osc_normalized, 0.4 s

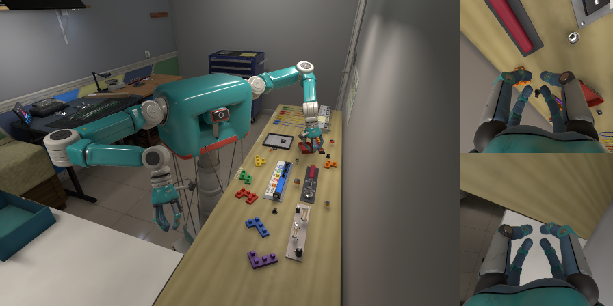R 424 -404 168, 45 -13 -88, 20 -95 24, 22, tips 0 -18 123, 17 0 123, 0 17 123, -18 0 123. L 349 429 99, 20 10 -98, -69 -69 -21, 23, tips 0 18 123, 19 0 123, 0 -18 123, -18 0 123. Base. Camera 960 -577 745, -68 52 -52, 61 79 -2

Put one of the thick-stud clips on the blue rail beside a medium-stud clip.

[0.000, 0.000, 0.000, 0.000, 0.000, 0.000, 0.65, 0.000, 0.000, 0.000, 0.000, 0.000, 0.000, 0.000, 0.000, 0.000, 0.000, 0.000, 0.000, 0.022, 0.310, -0.002, -0.067, -0.002, 0.456, 0.63, 0.000, 0.000, 0.000, 0.000, 0.000, 0.000, 0.000, 0.000, 0.000, 0.000, 0.000, 0.000, 0.000, 0.000, 0.000]
